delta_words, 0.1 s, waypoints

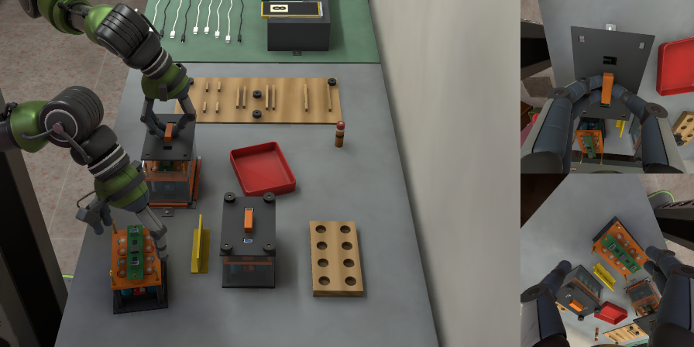R -214 831 730, 0 100 0, -86 0 51, 106, tips 0 -62 145, 12 61 146, -12 61 147. L -187 862 1044, -4 100 0, 100 4 -1, 10, tips 0 13 145, 12 -13 146, -12 -13 146. Base. Camera 1004, 0 69 73, 100 0 0

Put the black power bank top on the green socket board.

R away 1 tipaway 0 open 1t500500500i500500501m500500500 L left 4 down 2 near 6 tipright 1 close 10t500493497i500508497m500507498 B500500500
